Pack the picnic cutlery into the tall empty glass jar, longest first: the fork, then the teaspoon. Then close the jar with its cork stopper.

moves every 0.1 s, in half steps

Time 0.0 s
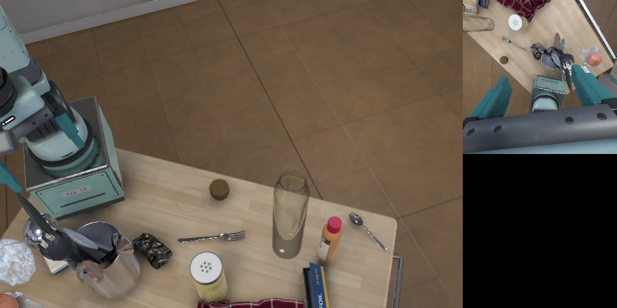C554 R423624340510600499425507435094e380588410

hold
R503512503498494501500
R508530508496486502460
R515544511496476500460
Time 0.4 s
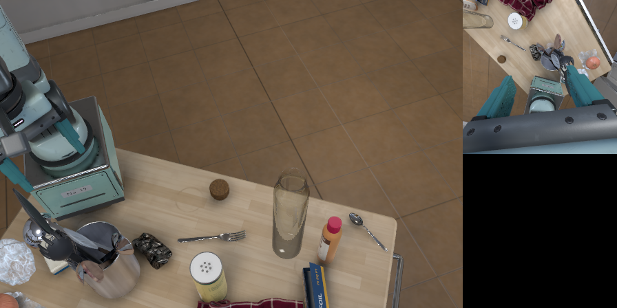C554 R424628341509600498429505429072e380588411

R524552512497468497464
R531554511498464494500
R532554509501464493500
R534552508501464493500
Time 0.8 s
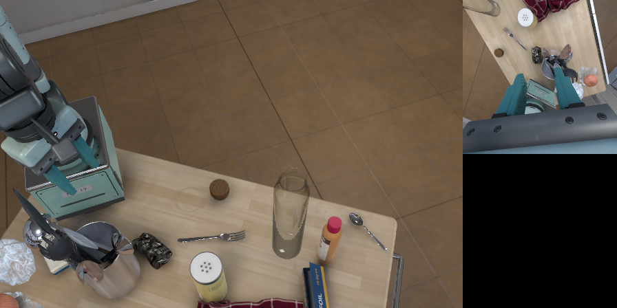C554 R431640344513599501451507413043e379588412

R535552507501462493500
R534550510503462492500
R534550510503464492500
R534550510501464493500
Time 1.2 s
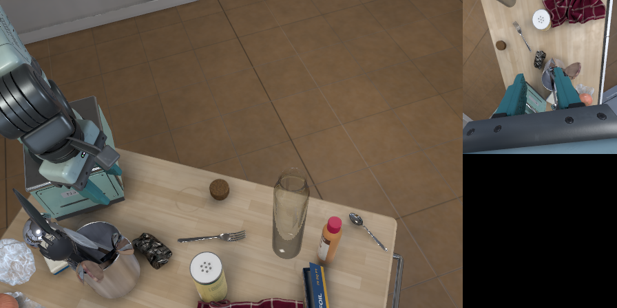C554 R438651346518598507477511403043e382589409

R534550508501462493500
R532550509503464492500
R534552510503462492500
R534550510501462493500
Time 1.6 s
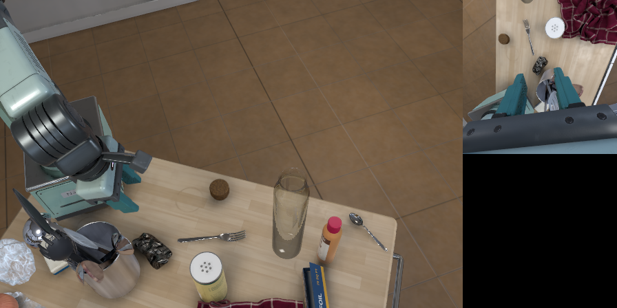C554 R445662348520597514506513401043e386589405

R532552510501462493500
R532550509501464493500
R532548509501464491500
R528548510501464491500
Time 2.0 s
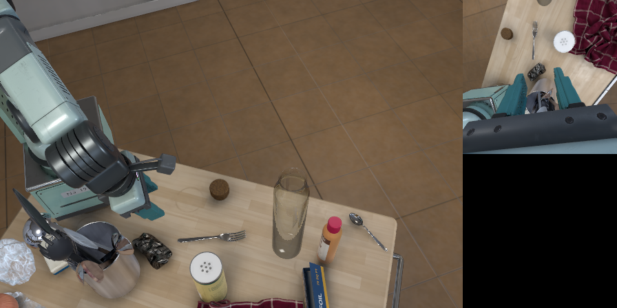C554 R452673350521596520534513407043e391591399

R525548509500464494500
R523548510500462494500
R522546511497464493500
R519544509495466493500
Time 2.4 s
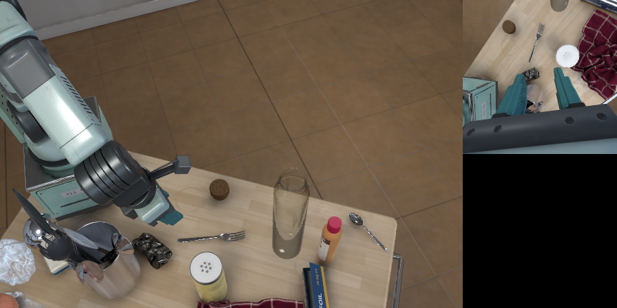C554 R457683352519595525559509420043e396593393

R515544511495464493500e512510476
R513542510495464493500
R513544510492464492500
R512542513491466493500
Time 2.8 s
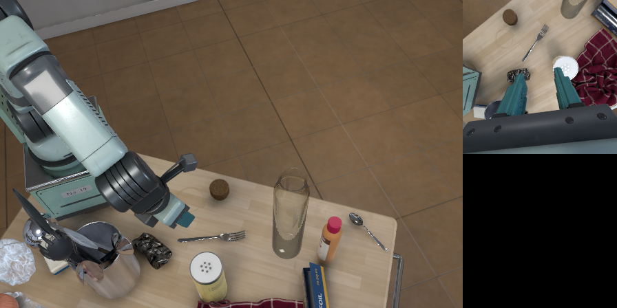C554 R460693354517595525579502438043e399595389

R507542512491466493500
R505538511491466493500
R503538512489464494500
R501538513486464493500
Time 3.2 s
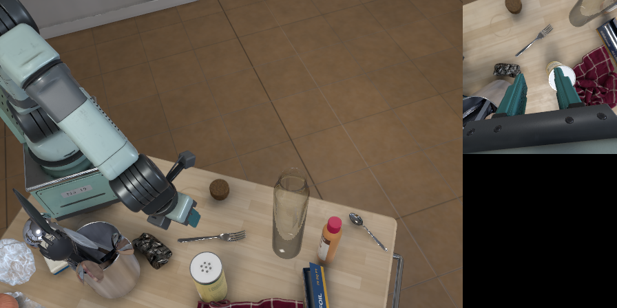C554 R461702357516596522592494461043e401597387

R499538513486466493500
R498536512486466493500
R498534512486466493500
R496534512485466491500
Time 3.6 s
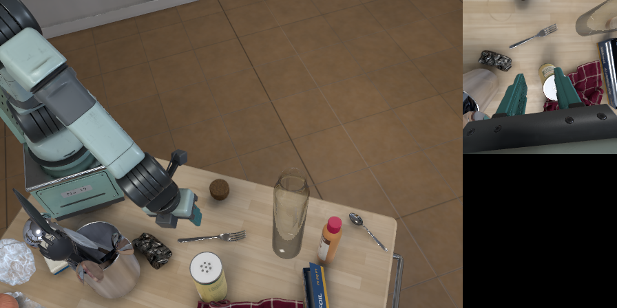C554 R461709360516597516598486487043e402597386

R497536514485466491500
R497536514486466493500
R497536514486466493500
R496536512485466491500
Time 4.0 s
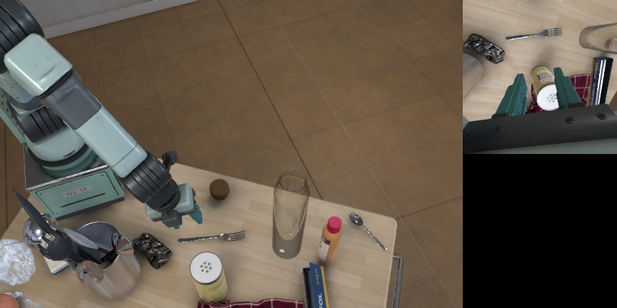C554 R460717363519598510597479514043e403598385

R498536512485466491500
R499534513485466491500
R497534514484466492500
R497534514484466493500
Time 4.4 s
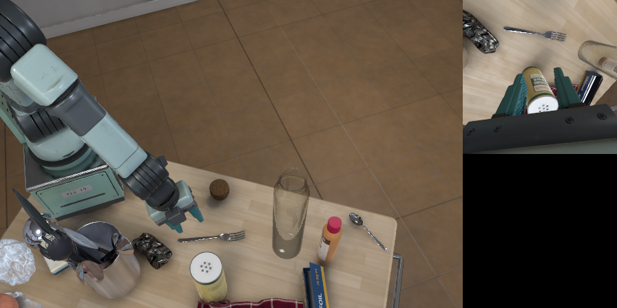C554 R460725365524597504588477541043e404600382

R499536513486466493500
R499536513485466491500
R497534514485466491500
R498534516486466493500
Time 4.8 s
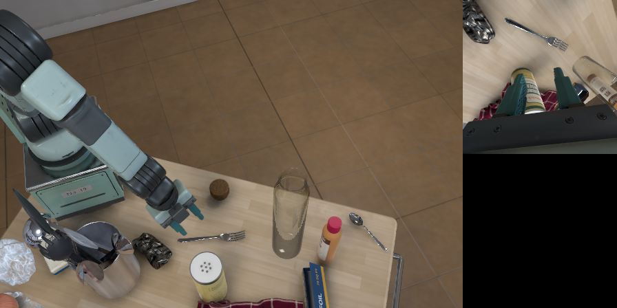C554 R459732368529596501573477564043e407603377

R499534513486466493500
R499536513485466491500
R497534514485468491500
R497534514485466491500
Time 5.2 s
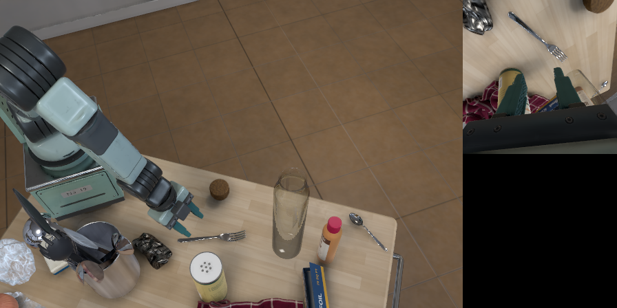C554 R459740372535594499553481583043e411607373

R498536516486466493500
R498534516486468493500e542526496
R500534515484466492500e544528497
R499534513485466491500e540532492
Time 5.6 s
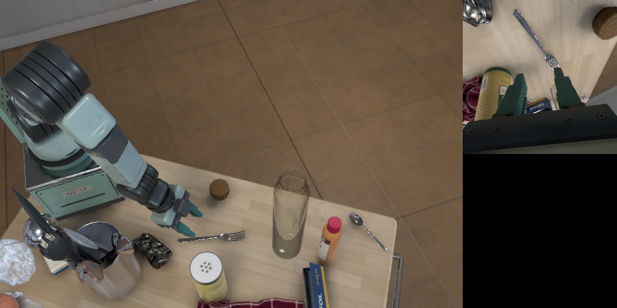C554 R459748375542591499528489595043e419613371

R497534514486466493500e539534490
R499538513487468495500e541538490
R501544513487468495500e544546486
R501544508490472496500
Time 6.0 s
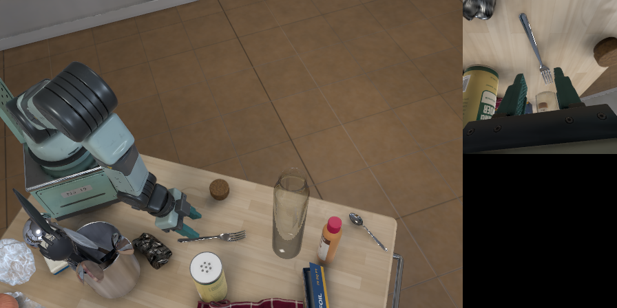C554 R459757378546589501504497600043e428622369

R502542506491478499500
R503528501496488502500
R502512499498494501500
R499502498
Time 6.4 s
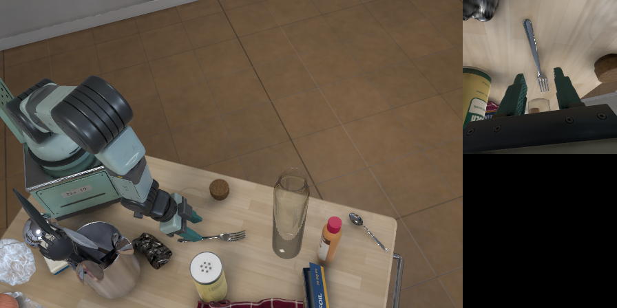C554 R459761378546589502495500600043e433628367

hold
R500500500
R502506499
R502516499
R502528499
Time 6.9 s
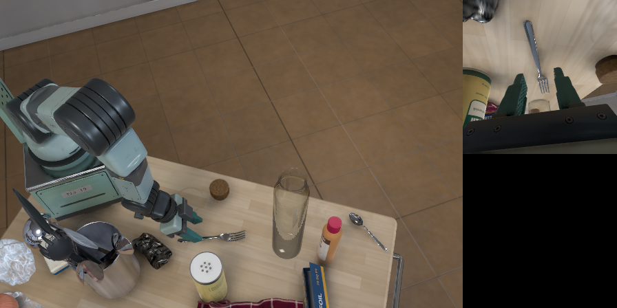C554 R459763378546589502495500600043e435630366

R504542500
R506544500
R506534500
R504524498
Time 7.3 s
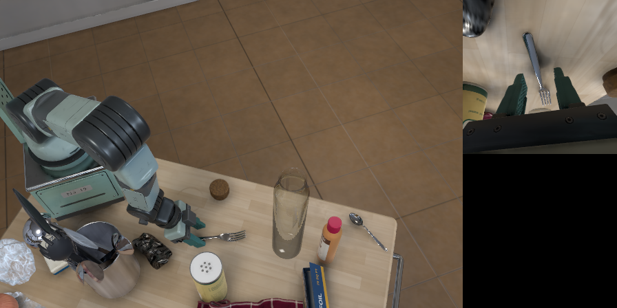C554 R460771378546589502495500600043e439639364

R502516499
R502508499
hold
R502500499500502500460
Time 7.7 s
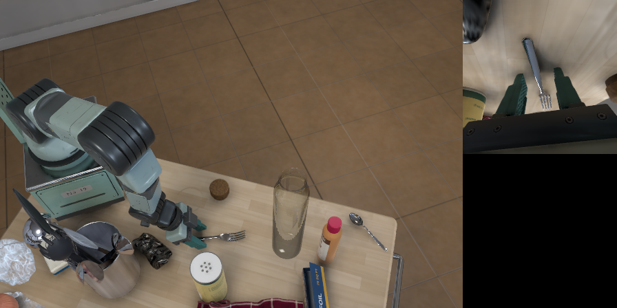C554 R461773378546589502495500600044e440641364

R502500499500502500460
R500500500500500500460
hold
hold
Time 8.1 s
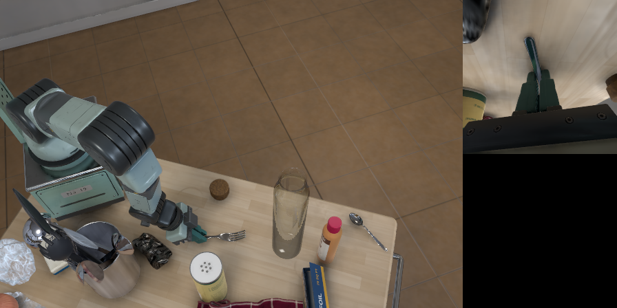C554 R461773378546589502496500600008e440641364

hold
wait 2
R500486500497498503500
R500470500495494504500
R502450499490490508500
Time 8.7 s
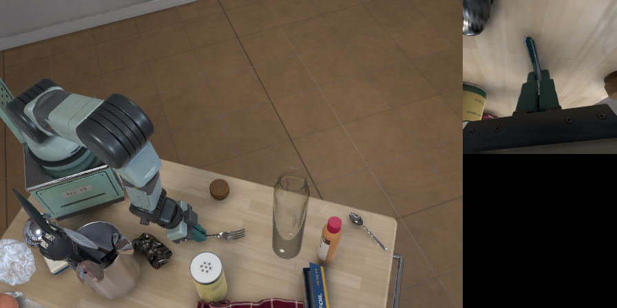C554 R461770378544590501494502600008e440637367

R504434498487486512500
R509430496483482516500
R515432494482480518500
R521434493481478521500
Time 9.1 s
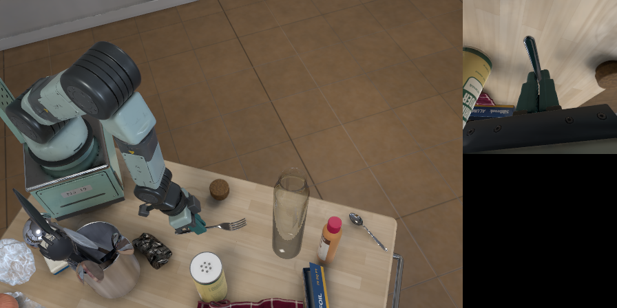C554 R462756377534594495481512597008e436620382

R525432492479476522500
R526434494479476522500
R524432495479474522500
R523432493478476520500
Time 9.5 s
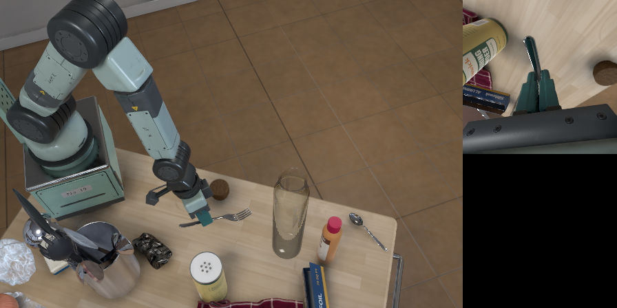C554 R468741375520597485460522589008e431608400

R525434492480476519500
R525432492481476521500
R527428491479476522500
R527426493476476521500
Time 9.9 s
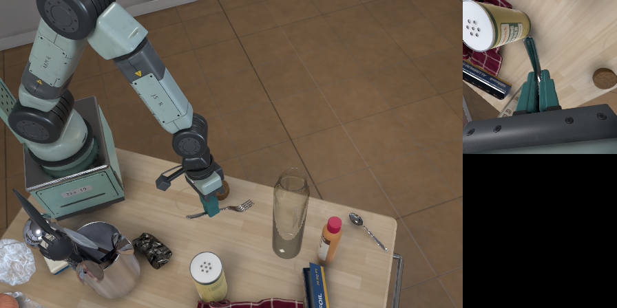C554 R473726374509596473441527576008e426603410

R527426493476476521500
R527426493477476518500
R529424492477476518500
R530422494477478518500
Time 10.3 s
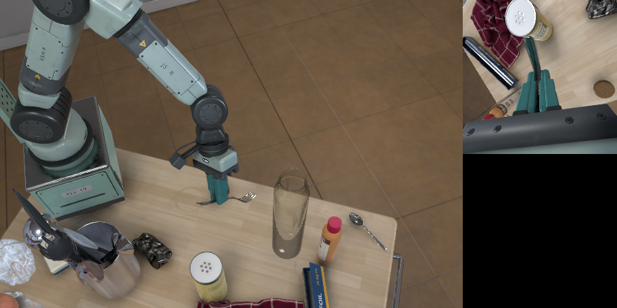C554 R479710372502590457425529559008e422600416

R532420493475478519500
R532418493475476519500
R533416495475476519500
R533416497477478518500
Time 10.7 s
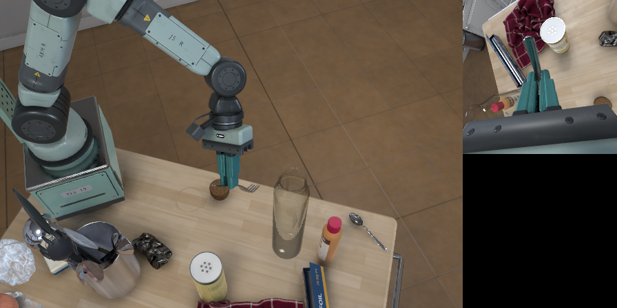C554 R486692371499581442412527539008e420599420

R535414496476478516500
R537412496475476517500
R538410497475476517500
R539408499475476517500
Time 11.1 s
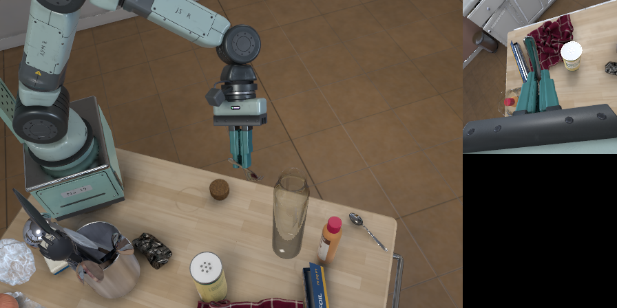C554 R494673371500569428404520519008e420599422

R540408498474476515500
R544418497474478515500
R547436498477480514500
R553456498479482513500
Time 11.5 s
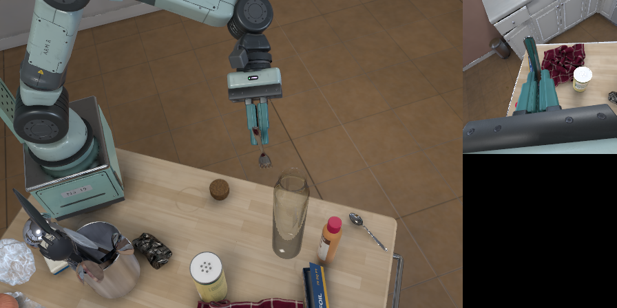C554 R503656370506556417401510500008e421600424

R558474498483484511500
R559494497487486510500
R553506498490490508500
R540508497492492506500
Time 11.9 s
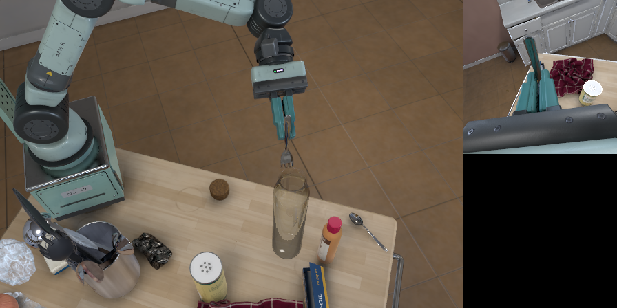C554 R515653370510547413401502490008e430606426

R525504498495494504500
R511502500
hold
R500500500
hold
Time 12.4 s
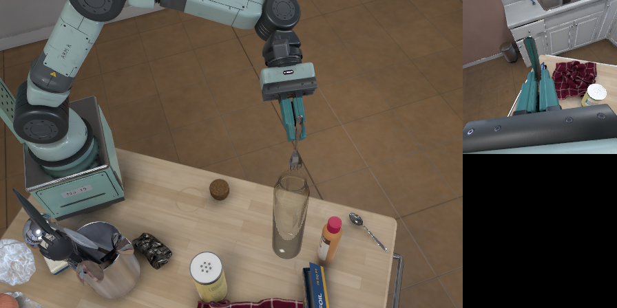C554 R518654370512546412401500487008e432608426

R500502500
R500512500
R501524502
R501542502
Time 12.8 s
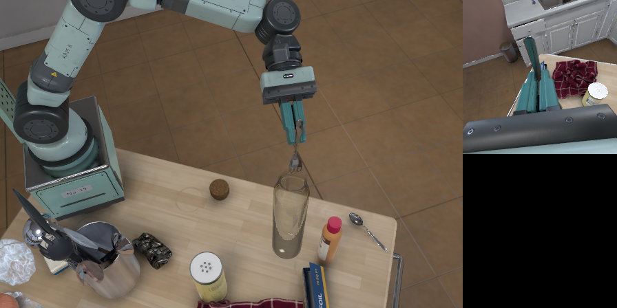C554 R519657370512546412401500487008e433608427

R501560502
R500570500
R500572500
R500570500
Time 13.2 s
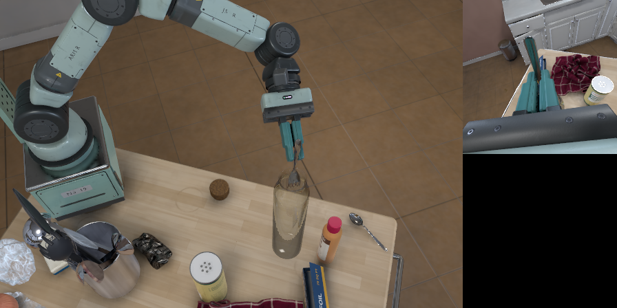C554 R519672370512546412401500487008e437612428

R500566500
R500556500
R499544503
R499532503
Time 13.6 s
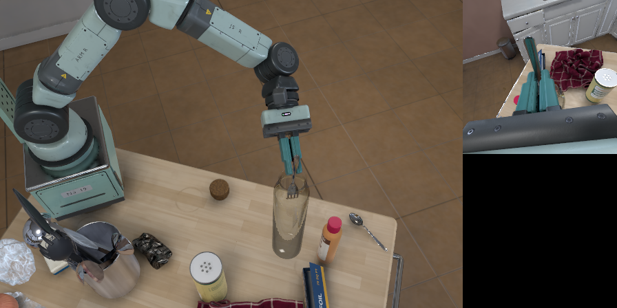C554 R518684370512546412401500487008e441616429

R500518500500500500540
R500508500500500500540
R500502500500500500540
R500500500500500500533
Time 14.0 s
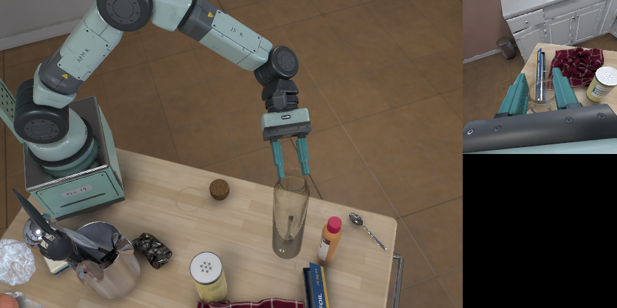C554 R518685370512546412401500487046e442617430

hold
hold
hold
hold
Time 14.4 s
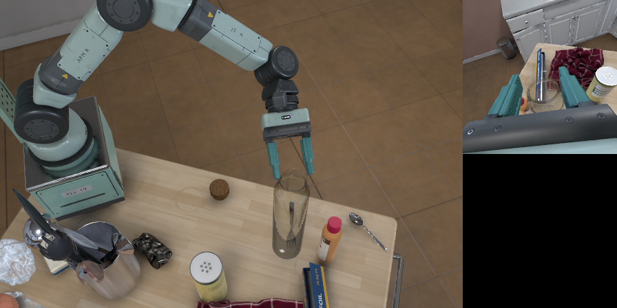C554 R518685370511546412401500487058e442617430

hold
hold
R499488507502504495500
R498476516507508491486
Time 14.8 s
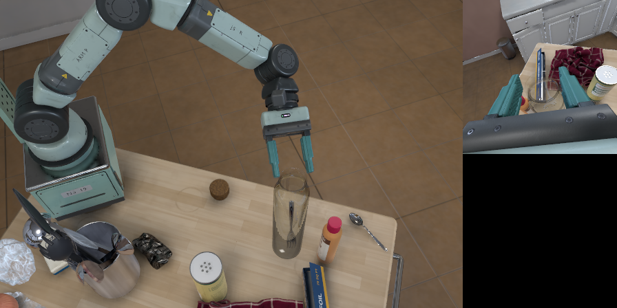C554 R518684371511546412401503489058e442616430

R501468528511512485500
R504470535513518479500
R512494539515520474500
R520524537517522473500
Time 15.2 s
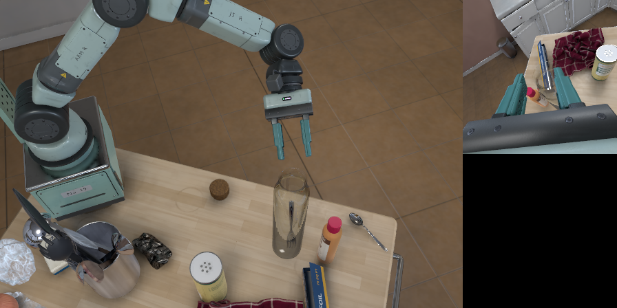C554 R520681379508554416402519503044e440615431

R524544538518522475500
R526548537518520475500
R528550536519522473500
R529550534517522473500
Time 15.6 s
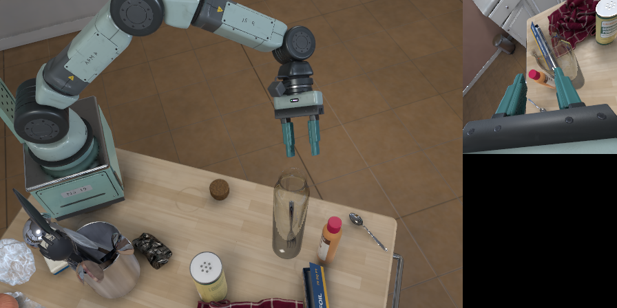C554 R526691386506564423409536523044e446621432

R528550532517520473500
R528550532517520473500
R527548528519522473500
R528550525519522473500
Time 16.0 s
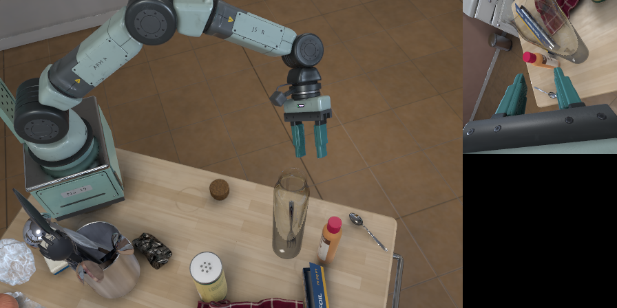C554 R531702393508572431423548542044e451628432

R528546521517520473500
R527546519517520473500
R526544515518520475500
R524544512518520475500
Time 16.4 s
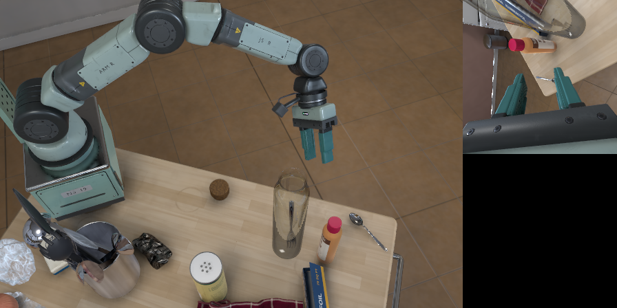C554 R537712397512579440441555560044e454633432

R525544507519522473500
R524542505519522473500
R523540503517520473500
R522540502517520473500
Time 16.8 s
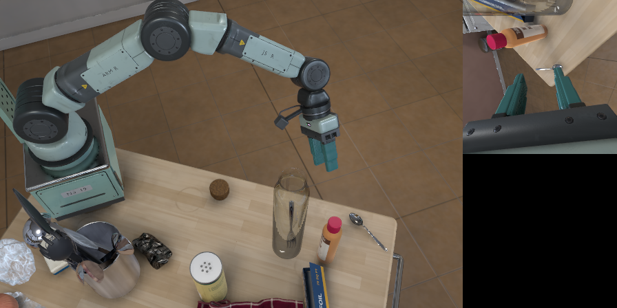C554 R543721398520583448463555575044e457637431

R522540495517522473500
R523538493517520473500
R522538491517520473500
R521536489518520475500
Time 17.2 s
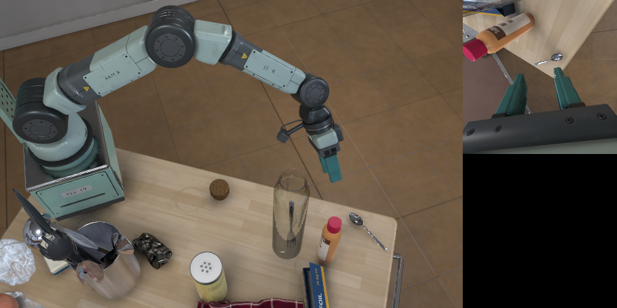C554 R547729397529585456487549586044e459640429

R521536487518522475500
R521536487519522473500
R520538485519520473500
R522536485517520473500
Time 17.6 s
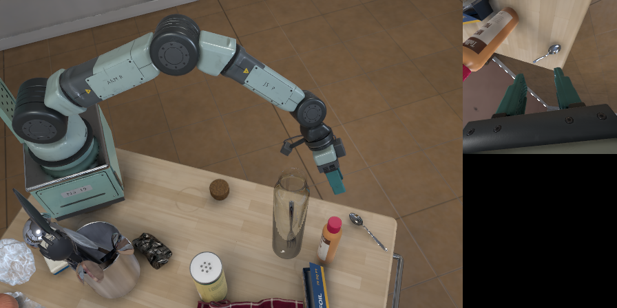C554 R552737393539584462510537592044e460644427

R523536486517522473500
R521536487517522473500
R521536487517522473500
R523534486517520473500
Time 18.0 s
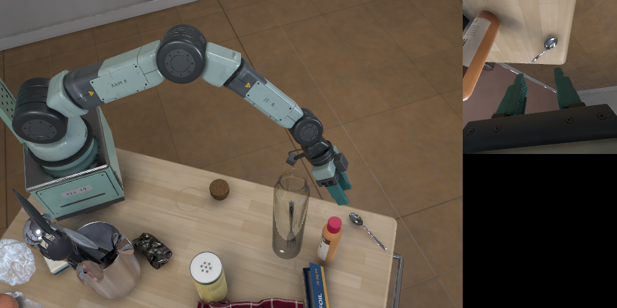C554 R557745391549580465531521593044e463650427

R524536486517520473500
R524538484517520473500
R528544484516518476500
R532544483514516477500
